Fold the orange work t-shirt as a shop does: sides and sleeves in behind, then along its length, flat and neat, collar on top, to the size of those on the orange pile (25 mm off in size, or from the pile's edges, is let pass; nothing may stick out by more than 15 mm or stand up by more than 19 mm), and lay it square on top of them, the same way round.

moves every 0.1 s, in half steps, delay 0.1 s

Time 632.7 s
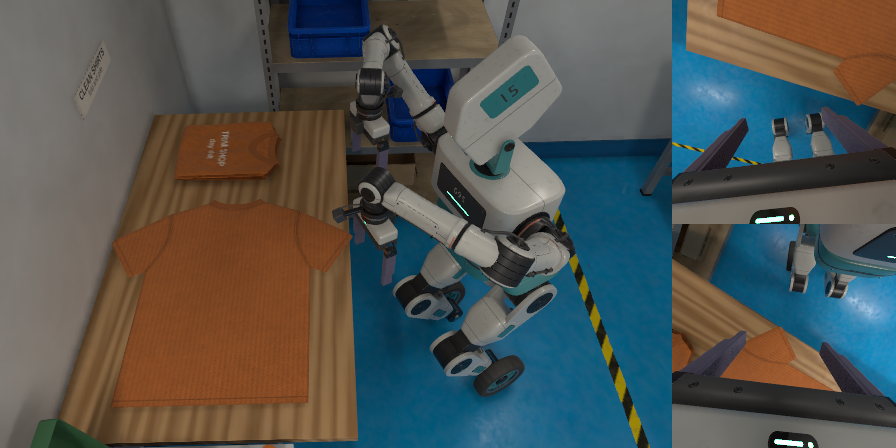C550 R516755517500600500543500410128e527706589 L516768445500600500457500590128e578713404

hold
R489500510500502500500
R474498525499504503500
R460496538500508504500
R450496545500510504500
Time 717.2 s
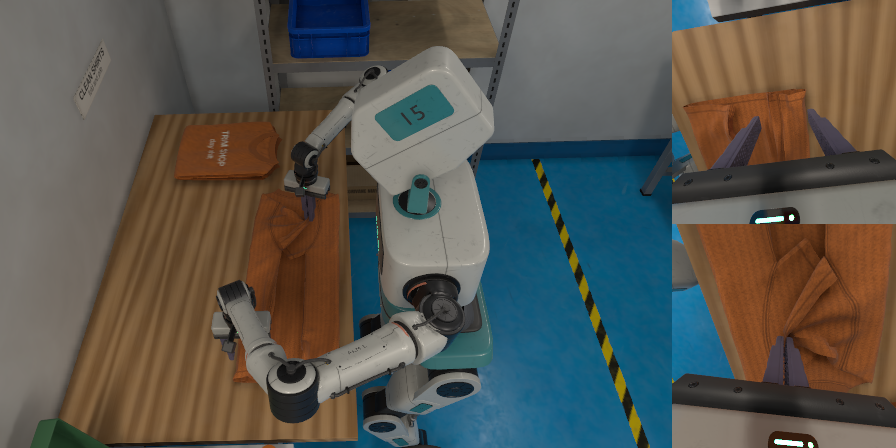C550 R472821527500600500405500532003e524731576 L439809403499600499400499499081e476718342

R511498490500510500500
R513500490500508500500
R513500490500508500500
R515500489500508500500
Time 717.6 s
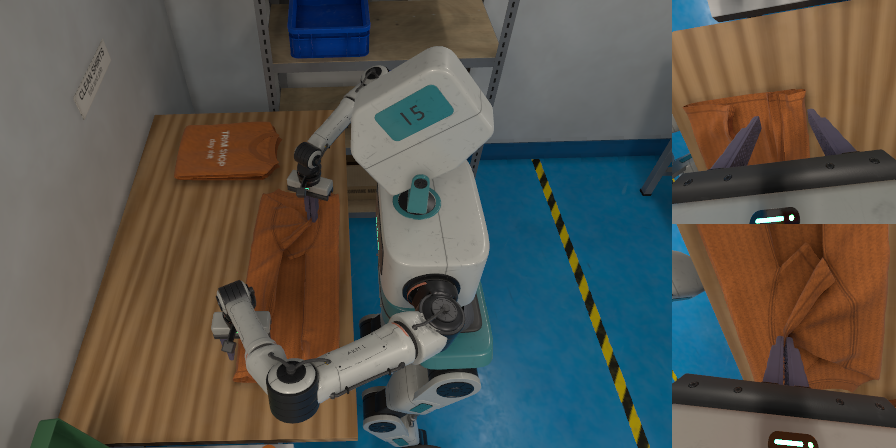C550 R475820525500600499408500538003e525731577 L439809403499600499400499499081e476718342

R517502490500510500500
R517502490500510500500
R516502488500508500500
hold
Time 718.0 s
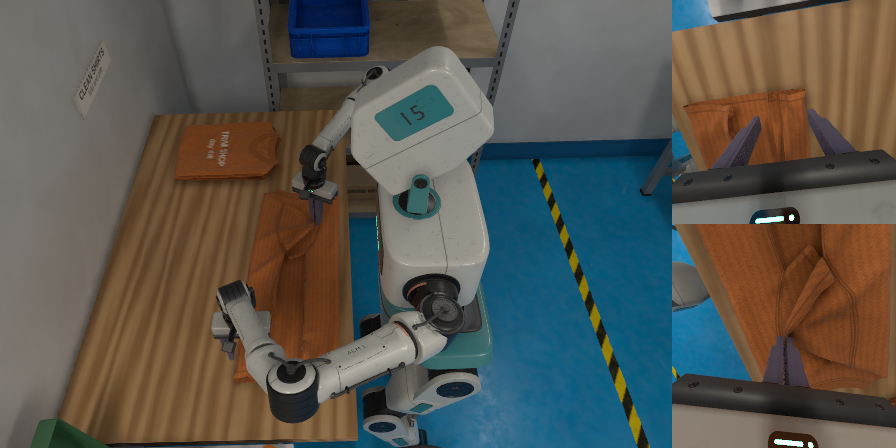C550 R479820522500600500411500545003e526731577 L439809403499600499400499499081e476718342

R504502498
hold
R500500500
hold
R498500501500502500500
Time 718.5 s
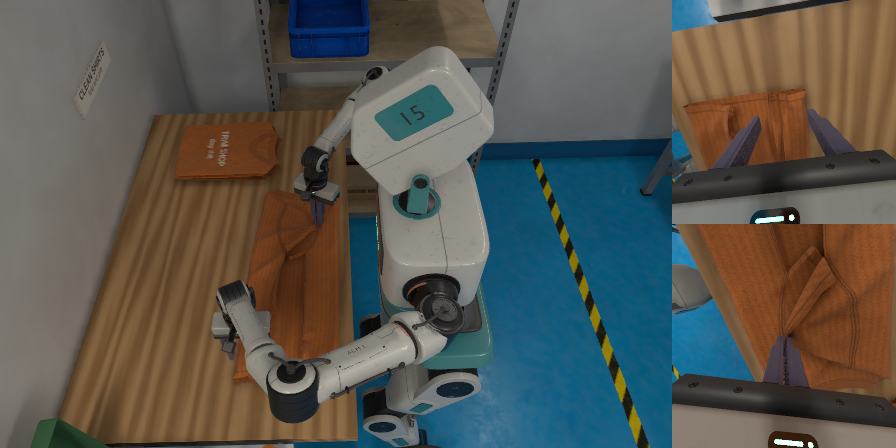C550 R479820521500600499411500545003e526731577 L439809403499600499400499499081e476718342

R490500502
R484500503
R482500504502500499500
R485500505
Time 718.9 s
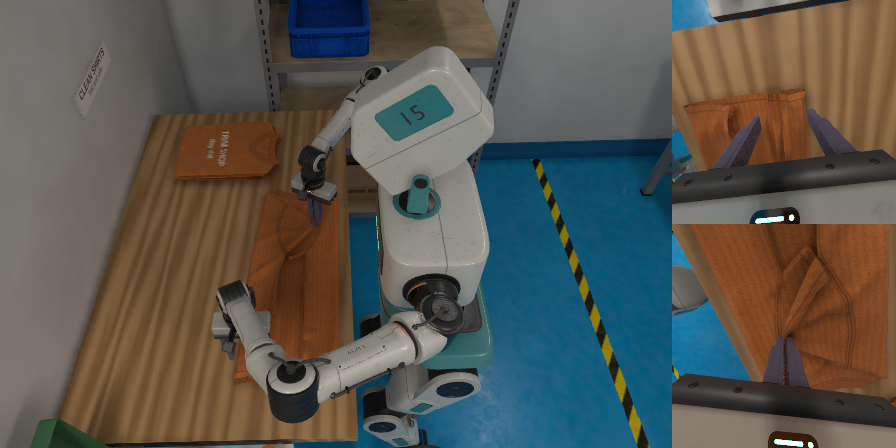C550 R477820522500600499411500546003e525731577 L439809403499600499400499499081e476718342

R486502504
R490504502
R493506503
R493508503
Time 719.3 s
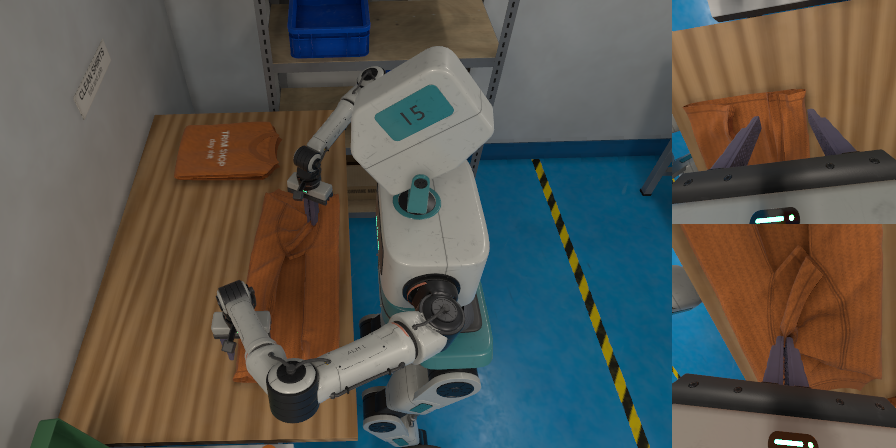C550 R474821523500600500411500546003e522731576 L439809403499600499400499499081e476718342

R495512503
R496514502
hold
hold
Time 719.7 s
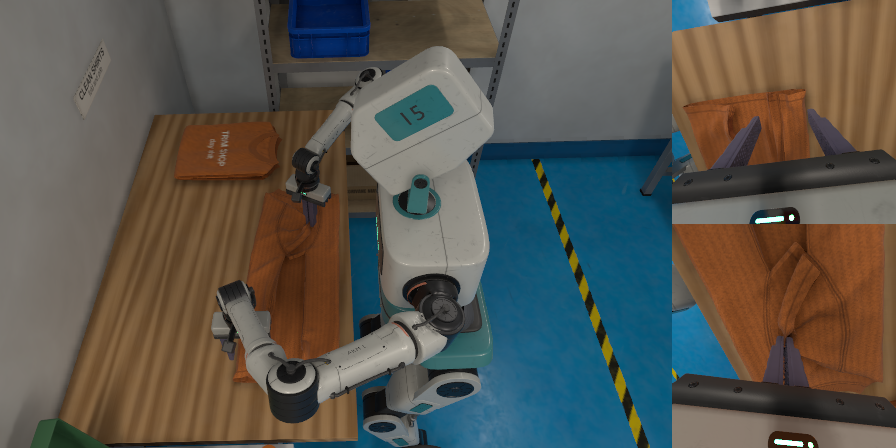C550 R473824523500600500411500546003e521732576 L439809403499600499400499499081e476718342

hold
R502500499500500500510
R505500497500500500520
R507500497
R507500497500500500523
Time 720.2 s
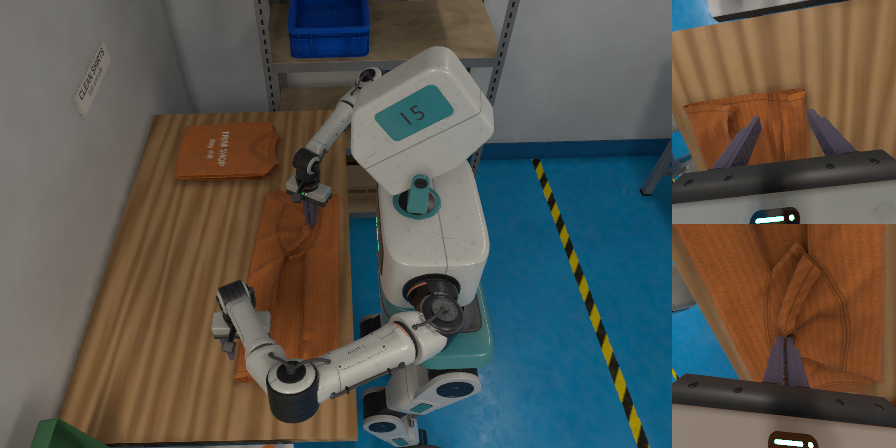C550 R473823523500600500411500546005e521732576 L439809403499600499400499499081e476718342

R509498496
R511498495
R511498495
R513498494
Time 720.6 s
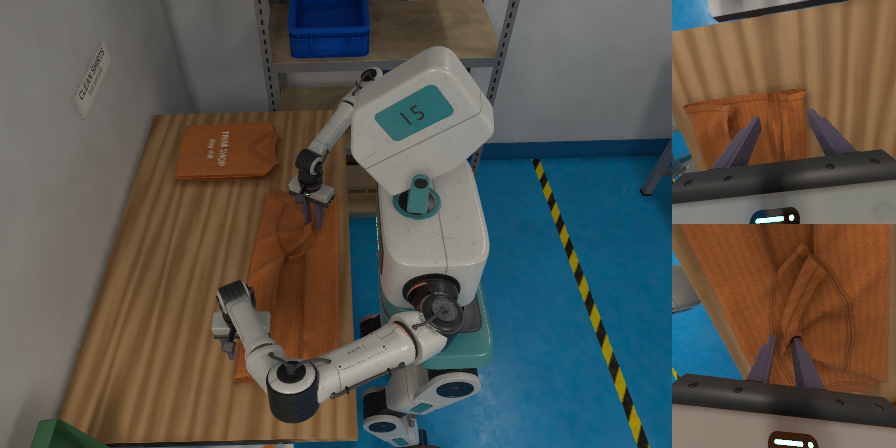C550 R475823522500600500411500546028e522732576 L439809403499600499400499499081e476718342

R513496494
R511494495500502500506
R504488498500512500500
R498480501500520500512
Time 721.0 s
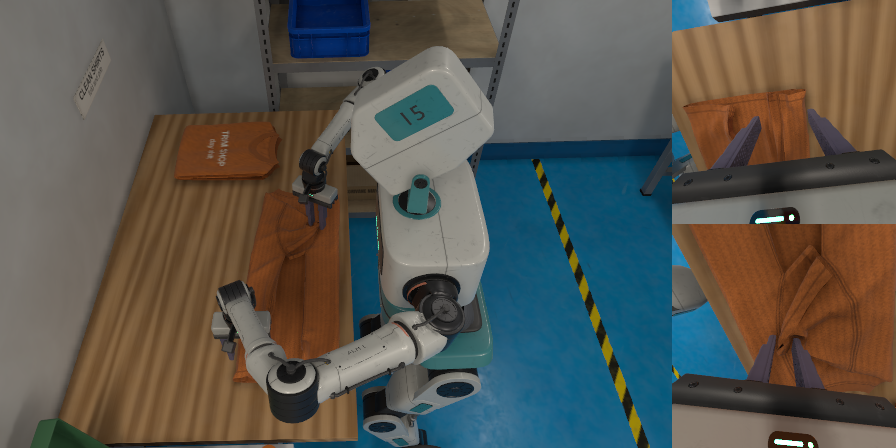C550 R478822521500600500411500546028e523732576 L439809403499600499400499499081e476718342

R496470502500524500500
R496464502500526500505
R495468503500526500500
R493476503500526500500e500488500 Le500502500
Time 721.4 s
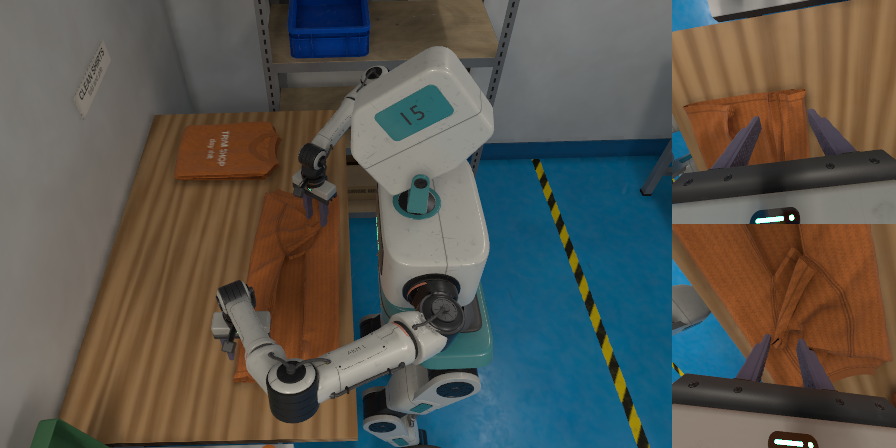C550 R478816521500600500421500561045e525731577 L439809403499600499400499499081e476718342

R495488503500530500500
R492494502500532500504
R493498499500534500500
R491500500500534500500
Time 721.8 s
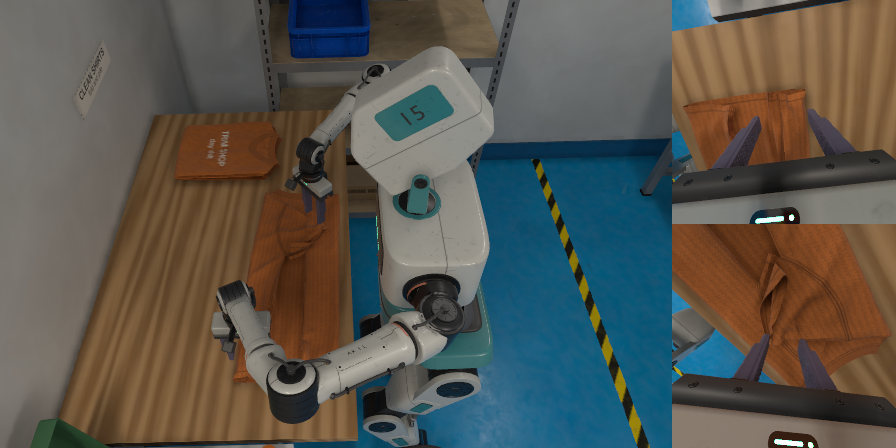C550 R476812522500600500440500580049e525729577 L439809403499600499400499499081e476718342

R491500500500534500500
R490498498500534500504
R488498499500534500500
R488498499500534500500
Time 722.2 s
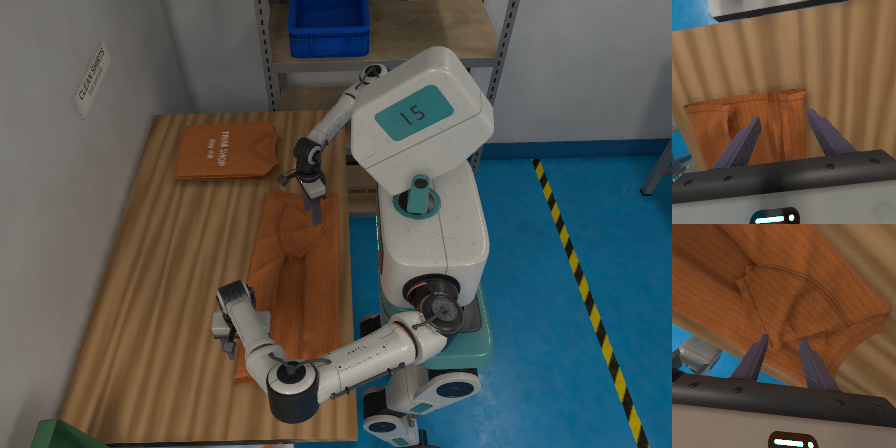C550 R474812521500600500460500592053e523729576 L439809403499600499400499499081e476718342

R488498497500534500500
R485498496500534500500
R485500496500534500500
R485500496500534500503
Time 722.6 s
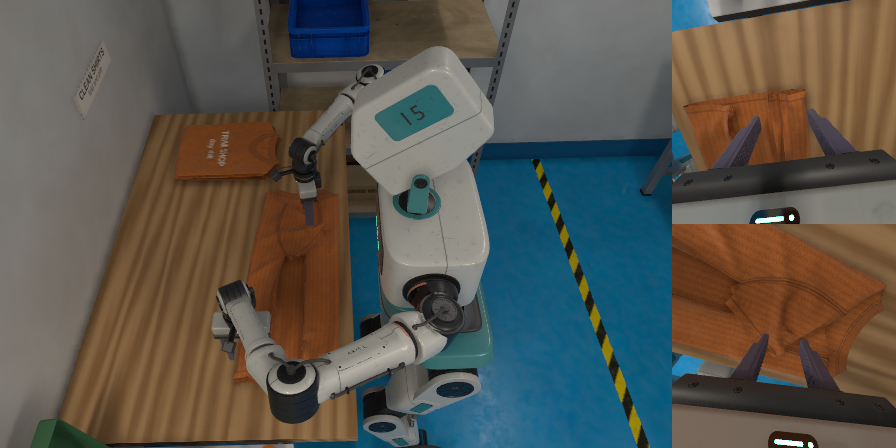C550 R471812521500600500486500599053e520729575 L439809403499600499400499499081e476718342

R484500494500534500500
R484500494500534500504
R482498495500534500500
R481498493500534500500e481492491
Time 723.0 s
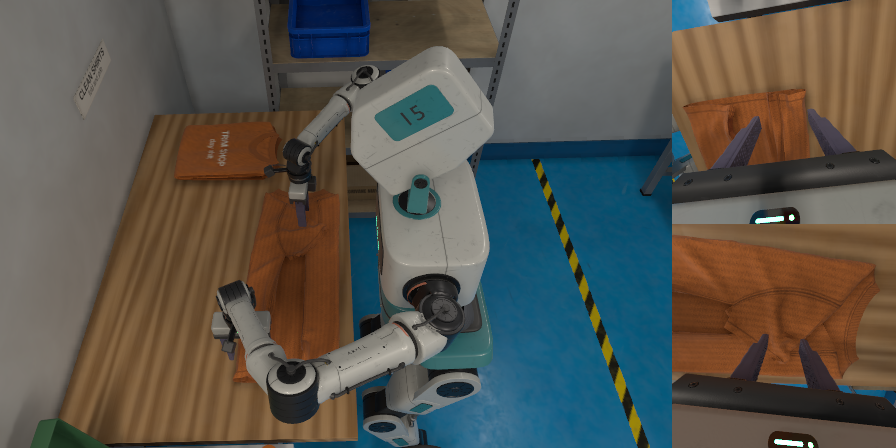C550 R467812520500600500513500599057e517729574 L439809403499600499400499499081e476718342

R481500493500534500500e481490493
R480500494500534500500
R479500492500534500500
R481500491501532502500
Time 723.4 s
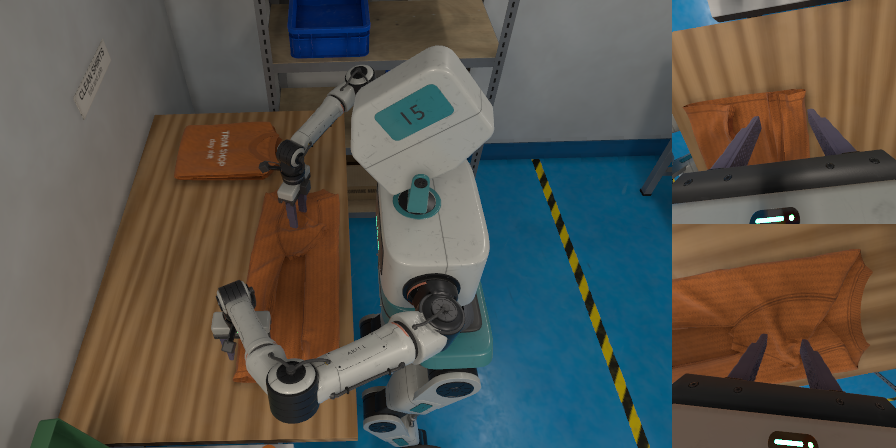C550 R463812519500600500539500592057e512728573 L439809403499600499400499499081e476718342

R489500494501518502500
hold
R500500500500500500500
hold
R497500503500498500516
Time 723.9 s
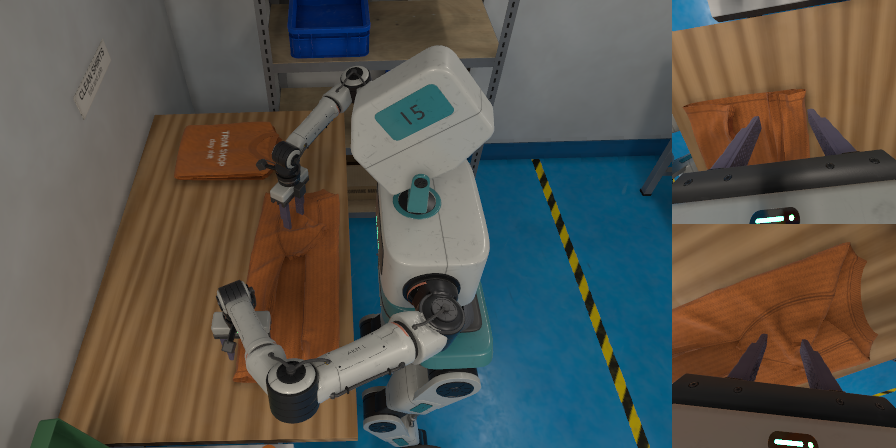C550 R460812517500600500552500585057e510728571 L439809403499600499400499499081e476718342

R481502511500488500500
R463506520500480500529
R457508522500476500500
R461508520500474500532
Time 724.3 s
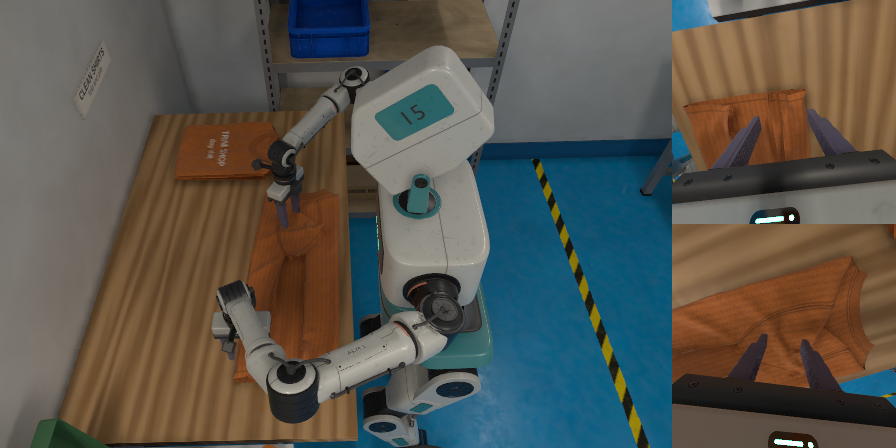C550 R456812520500600500545500589065e508728571 L439809403499600499400499499081e476718342

R465508519500474500500
R466510518500474500508
R470514516500476500500
R474514514498476501505
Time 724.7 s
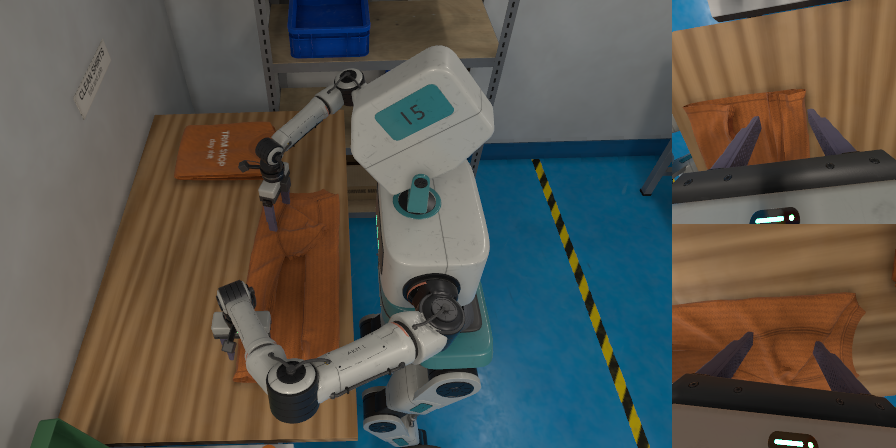C550 R448814524501600500526500597105e505728569 L439809403499600499400499499081e476718342

R479514512498474501500
R483514510501476502500
R486518509
R490524507500496500504e489502496
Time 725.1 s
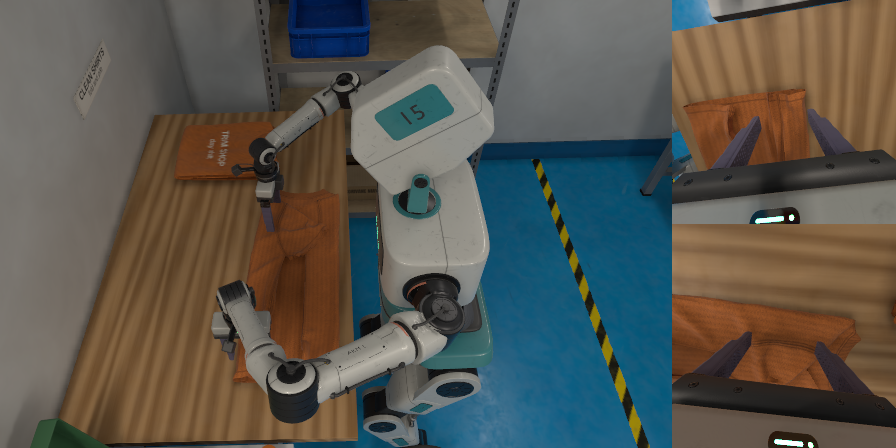C550 R443818527500600500507500600110e503729568 L439809403499600499400499499081e476718342

R492528506e491504495
R493526503e491506495
R494522505
R493514503
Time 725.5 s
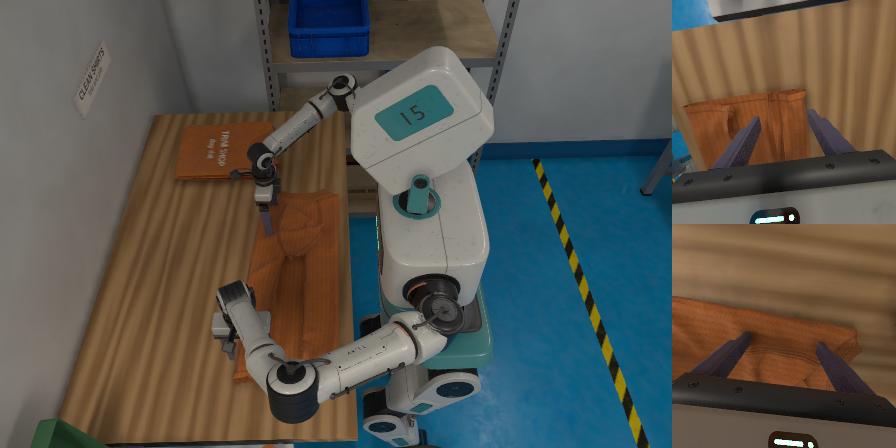C550 R441824529501600500505500600114e500731566 L439809403499600499400499499081e476718342

R493508503
R488502503
R486500502
R485500500500498500500
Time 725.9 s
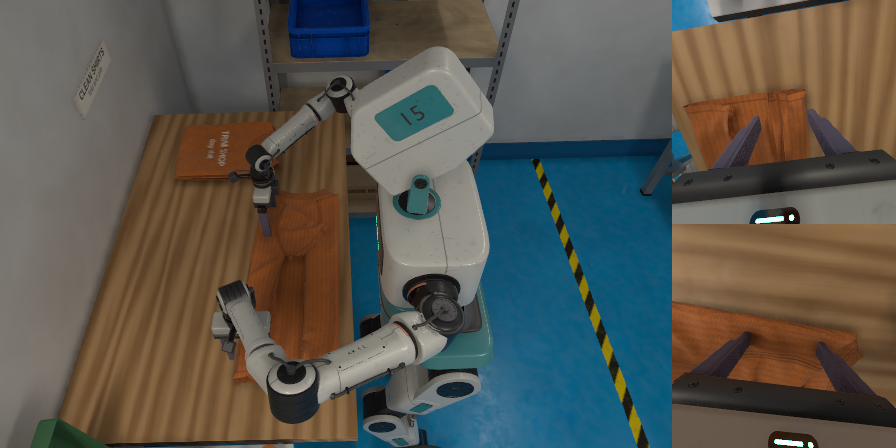C550 R439826529501600500505500600114e499731566 L439809403499600499400499499081e476718342

R485500500
R482500499
R482500499501498502500
R485500500
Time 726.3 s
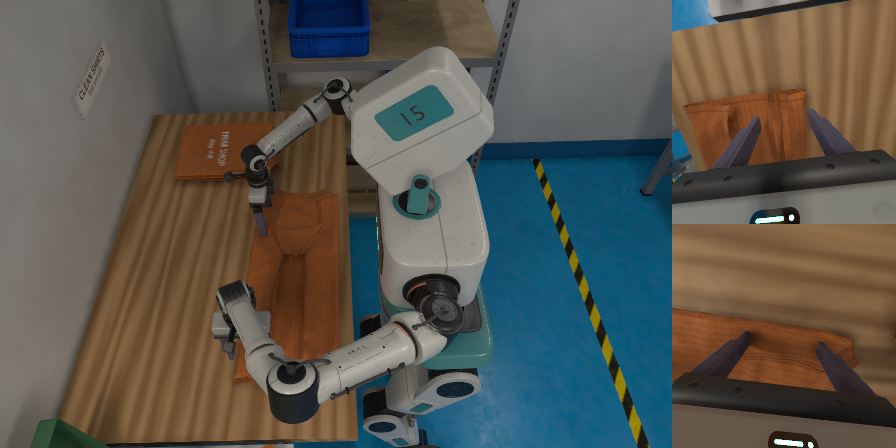C550 R436826529501600500504500600114e497732564 L439809403499600499400499499081e476718342

R487500500500498500500
R488500499
R491500500
R496500500500498500500
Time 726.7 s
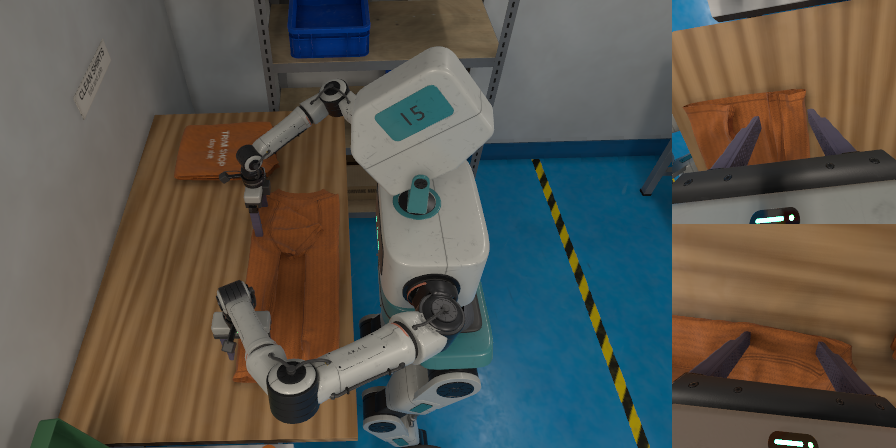C550 R433826529501600500503500600114e495732562 L439809403499600499400499499081e476718342

R498494501
R500486500
R500476500
R500468500
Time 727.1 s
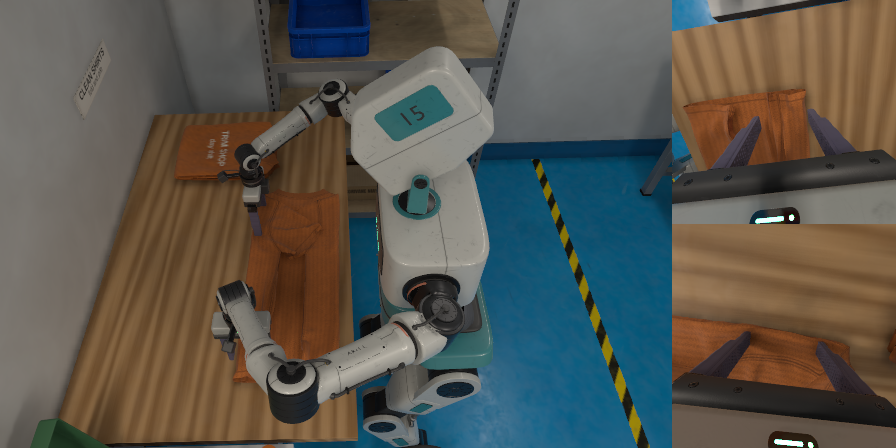C550 R432824530501600500502500600114e495732562 L439809403499600499400499499081e476718342

R500462500
R500464500
R500478500
hold
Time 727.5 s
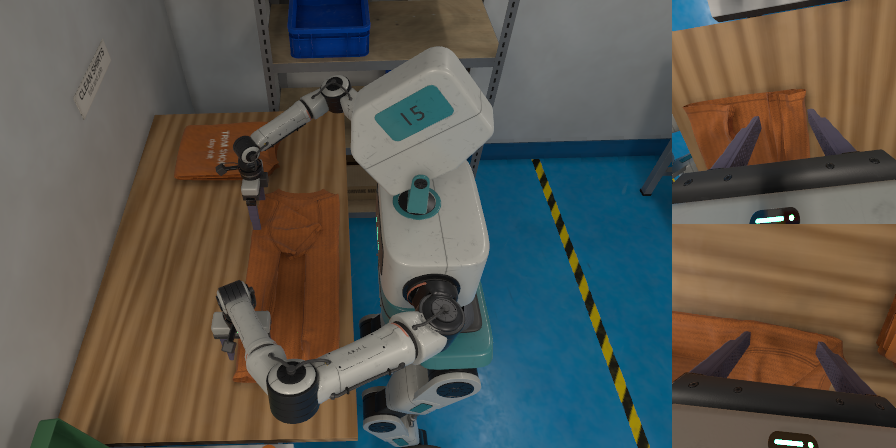C550 R432816530500600500502500600114e496729563 L439809403499600499400499499081e476718342

R500500500
hold
R503500501500502500503 L503500503500500500506
R516500501500516500500 L513500509
R532500503500530500505 L524500518500500500513
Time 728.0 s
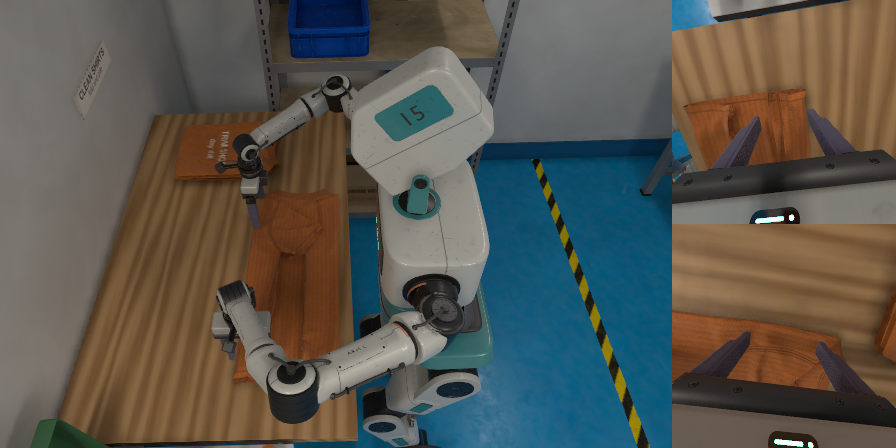C550 R432815529500600500503500600114e496729563 L439809403499600499400499499081e476718342

R539500504500534500500 L527500520
R539500504500536500500e528492518 L526502519502500499507
R537500503500536500500 L526502519
R534500502500536500503 L525504517500500500506
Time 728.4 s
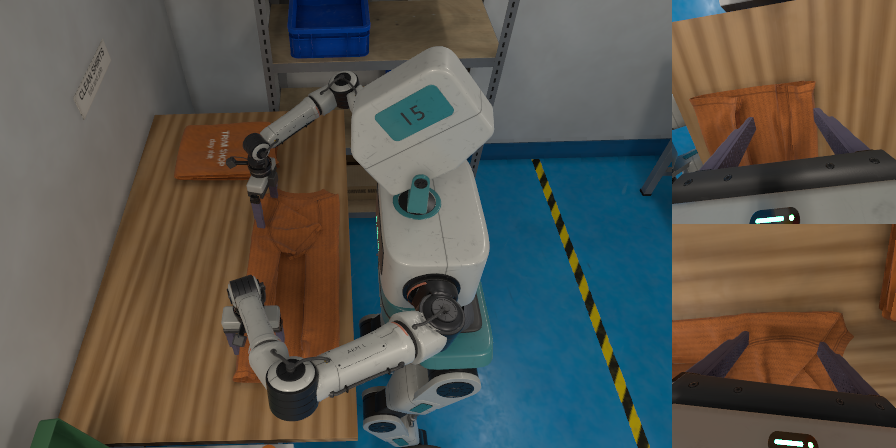C550 R440815530500600500528500596119e502728567 L445809407499600500400499499101e476718343

R532502503500534500500 L524504518500500500500
R530500504499534498500 L523504516500500500505
R530500504499536498500 L523504516
R529500502500536500503 L520506515501500497505
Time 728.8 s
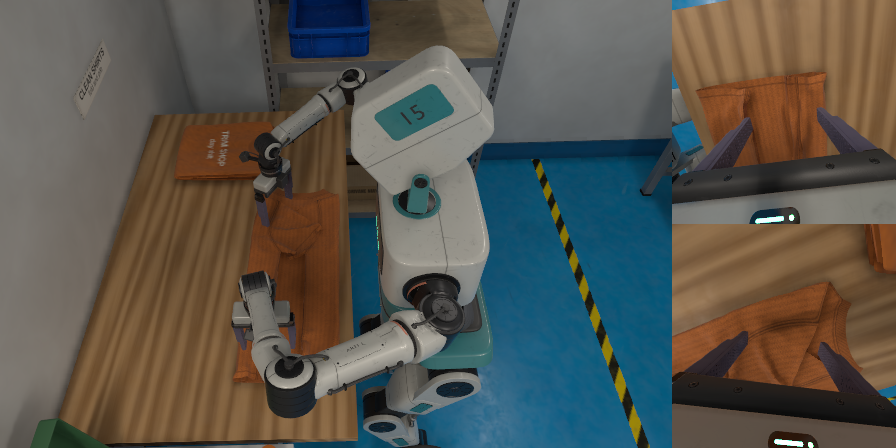C550 R447816531500600500553500585122e508728571 L450810411499600500400499499112e475718344

R527500501502534499500 L519506513
R523500502501534497500 L518506511500498500504
R521502503499536498500 L517506512
R521502503500536500500 L514508511500500500503
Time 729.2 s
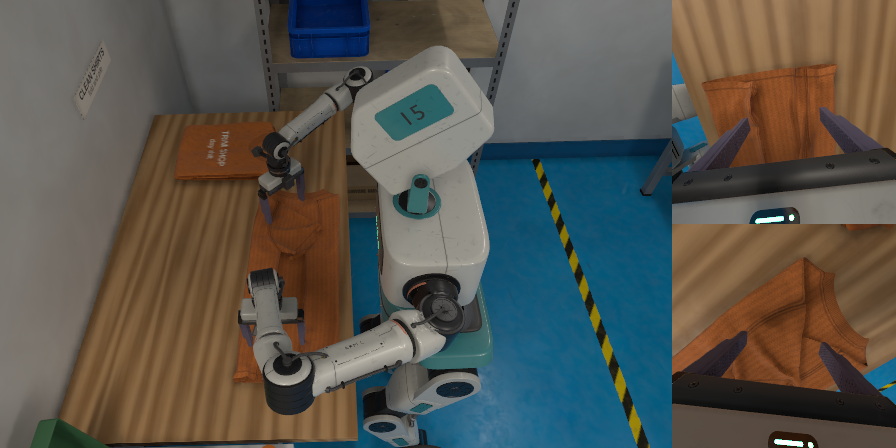C550 R453815531500600500574500568125e512729573 L455811414500600500400500498121e474718346

R521500501500534500500 L513508509
R518500501500534500500 L513508509
R513502500500536500500 L510508508
R512502501500536500500 L510508507502500499503
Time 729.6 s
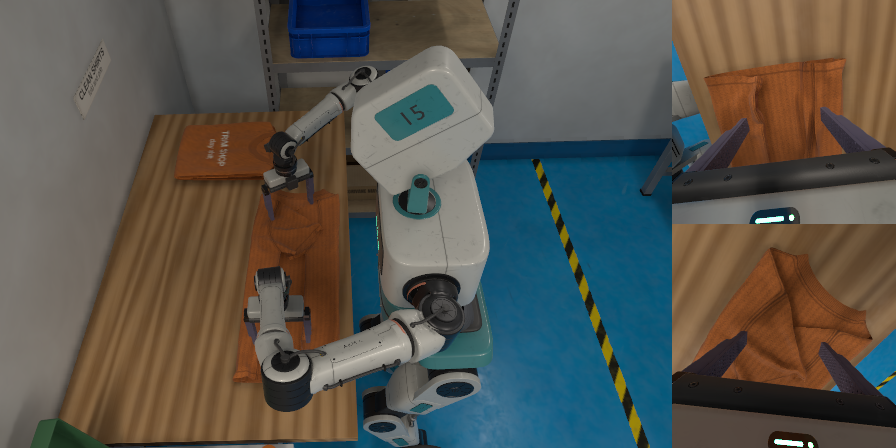C550 R458816531500600500589500545125e517730574 L458813416499600500400499498124e473719347

R510500502500534500500 L506510504
R507500501500534500500 L503510503500498500500
R504502500500536500500 L503510503
R504502498499532498500 L503510503
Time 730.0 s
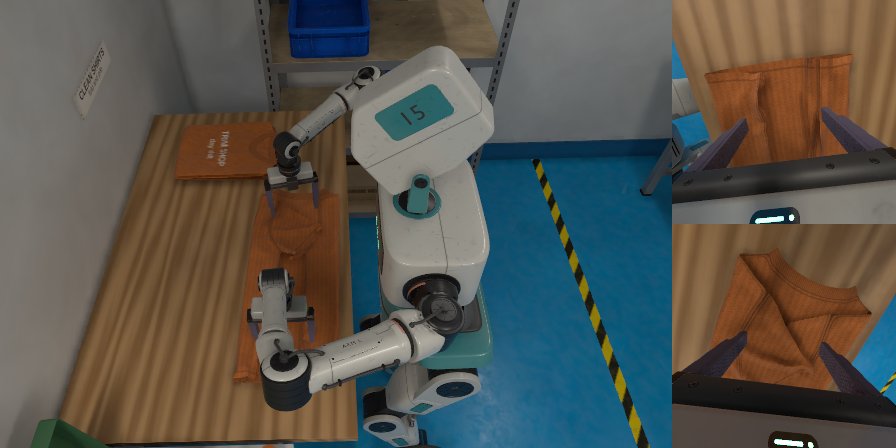C550 R460816532500600500599500515125e519730575 L459815417500600500400500497127e473720348

R502506499499520498500 L503514501
R500514500e494496501 L500518500e497502508
R500522500 L498522501
R500526500 L500526500
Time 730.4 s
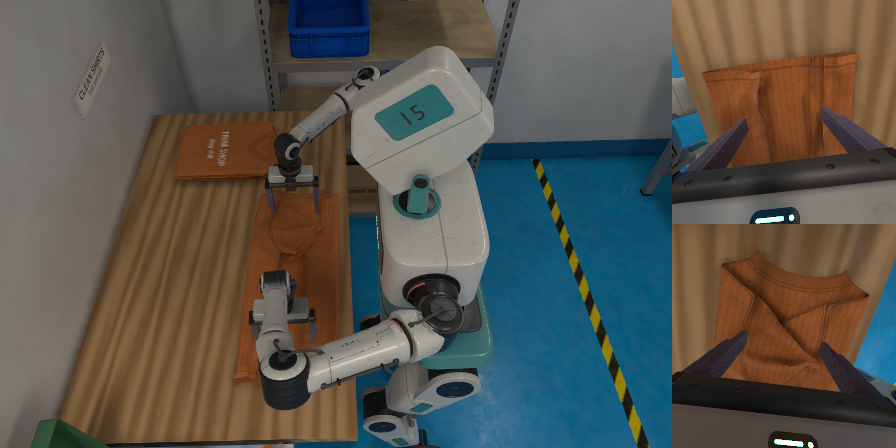C550 R460818532500600500600500502125e518730575 L460819418500600500400500497127e472721350

R500532500 L500530500
R500532500 L500528500
R500518500 L500518500
R500506500
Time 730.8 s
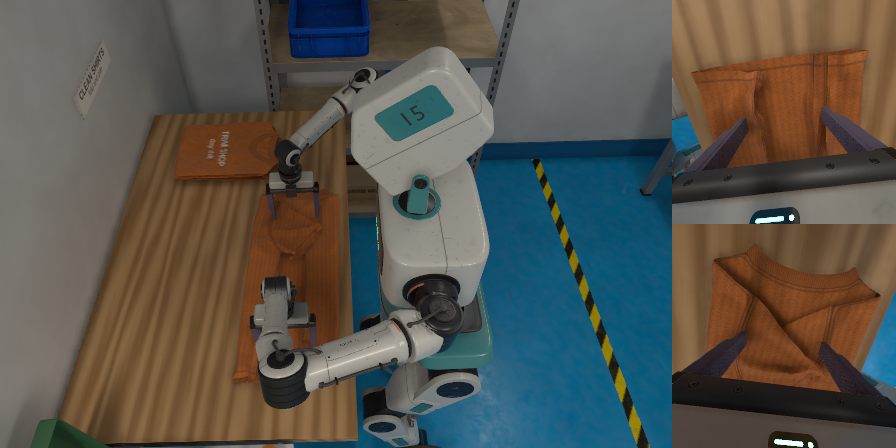C550 R460824531501600500600499503125e516731574 L460824418500600500400500497127e471724350

hold
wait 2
R500502500 L500502500
R500504500 L500504500
R500506500 L500504500
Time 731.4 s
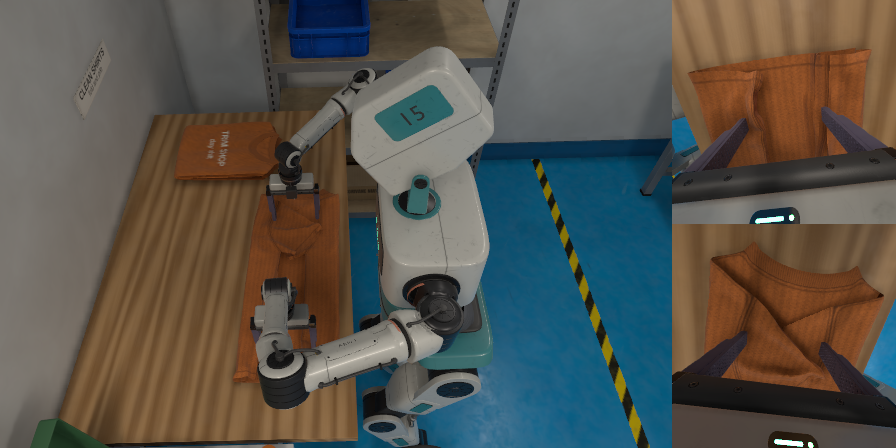C550 R460825531500600499600500503125e516731574 L460825418500600500400500497127e471725350

R500506500 L500504500
R500506500 L500504500
R500506500 L500504500
R500506500
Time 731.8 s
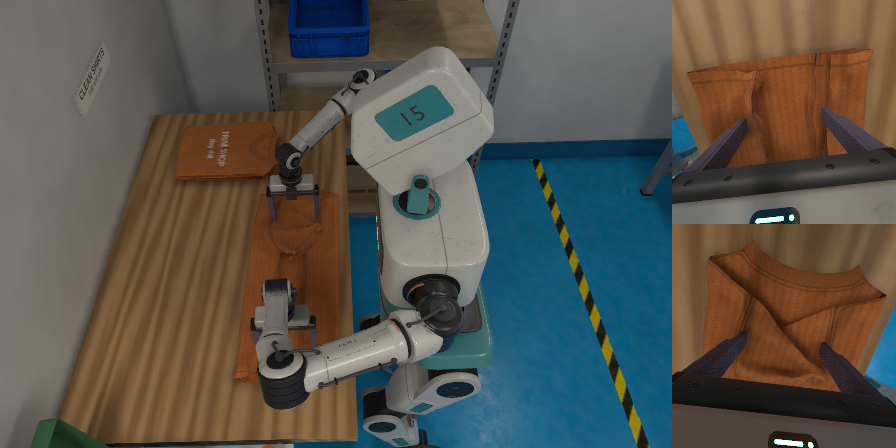C550 R460826531500600499600500503125e516732574 L460826418500600500400500497127e471725351

R498504501 L500504500
R490504502502496499500 L504504498499496498500
R478506501503492501500 L506504499499492498500
R465506501501488502503 L510504502499490498500
